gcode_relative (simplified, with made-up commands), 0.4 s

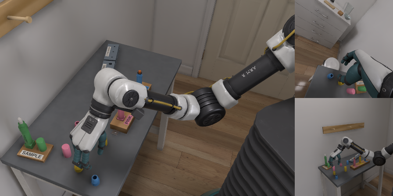R 592 -242 160, 2 2 -100, 86 51 3, 39, tips 15 20 124, 24 74 126, 6 74 125, -10 40 66, -22 39 59. Base. Camera 659 195 833, -32 -63 -71, -91 41 5

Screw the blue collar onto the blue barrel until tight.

G91 G1 X2.6 Y-8.2 Z-47.8 A-0.6 B0.5 C7.5 S39.0
